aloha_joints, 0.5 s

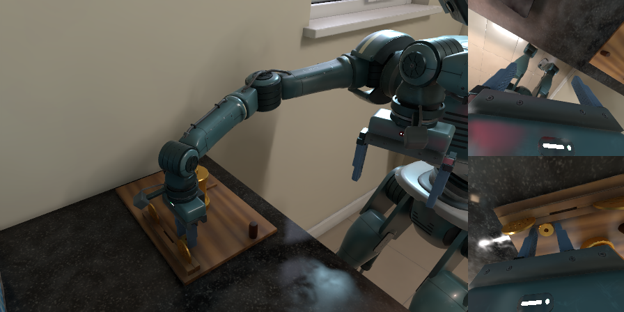R joints 83 13 -95 46 89 -81 20, 615 -139 38, 0 -1 -100, 22 -97 1, 36. L joints 120 36 -94 126 -63 88 -63, 307 98 248, 1 0 -100, 48 -88 0, 110. Torso joints 376. Base. Camera 733 402 586, -34 -78 -52, -91 40 -1
[2.086, 0.635, -1.635, 2.195, -1.098, 1.532, -1.103, 1.00, 1.453, 0.232, -1.654, 0.798, 1.555, -1.413, 0.347, 0.33, 0.376, 0.000, 0.000, 0.000]

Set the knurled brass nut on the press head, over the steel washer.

[2.086, 0.635, -1.635, 2.195, -1.098, 1.532, -1.103, 1.00, 1.434, 0.236, -1.654, 0.802, 1.542, -1.390, 0.364, 0.00, 0.376, 0.000, 0.000, 0.000]
